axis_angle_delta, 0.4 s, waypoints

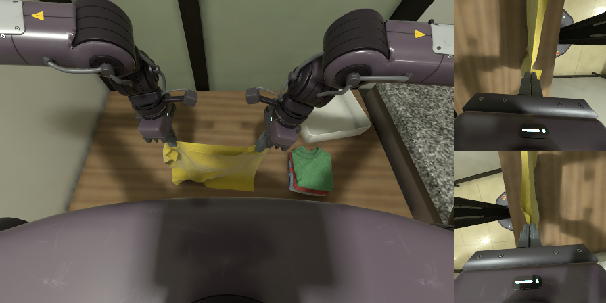R 341 -87 289, -10 30 -95, 99 -5 -12, 2. L 359 149 283, -11 -8 -99, -99 5 10, 2. Base. Head 0 64. Camera 118 0 722, 43 0 -90, 0 -100 0

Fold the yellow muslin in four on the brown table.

right position: 4.1 -0.2 -4.0; rotation: -0.08 -1.00 0.01 4.5; gripper: 0.1
left position: 4.0 -0.2 -3.8; rotation: -0.05 -1.00 0.00 4.4; gripper: 0.4
base: 0.0 0.0 0.0
